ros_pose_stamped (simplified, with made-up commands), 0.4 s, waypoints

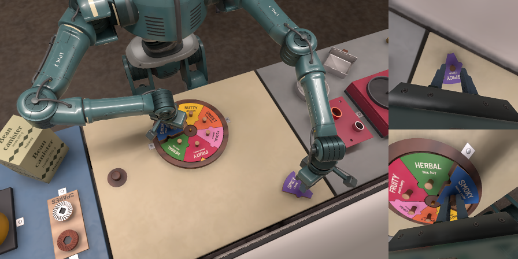R 317 -93 56, -16 14 -98, -66 -75 0, 14. L 681 233 64, 20 5 -98, 21 -98 0, 35. Base. Camera 753 -209 871, -42 20 -88, 38 93 3
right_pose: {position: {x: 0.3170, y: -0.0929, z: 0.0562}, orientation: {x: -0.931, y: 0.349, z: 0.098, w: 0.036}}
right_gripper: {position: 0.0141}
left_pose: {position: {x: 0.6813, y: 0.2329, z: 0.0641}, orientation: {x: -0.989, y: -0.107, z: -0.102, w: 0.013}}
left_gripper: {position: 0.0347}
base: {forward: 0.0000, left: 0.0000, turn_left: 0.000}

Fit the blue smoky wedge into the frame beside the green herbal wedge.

right_pose: {position: {x: 0.3175, y: -0.0922, z: 0.0532}, orientation: {x: -0.931, y: 0.349, z: 0.096, w: 0.039}}
right_gripper: {position: 0.0002}
left_pose: {position: {x: 0.6812, y: 0.2327, z: 0.0642}, orientation: {x: -0.989, y: -0.107, z: -0.102, w: 0.013}}
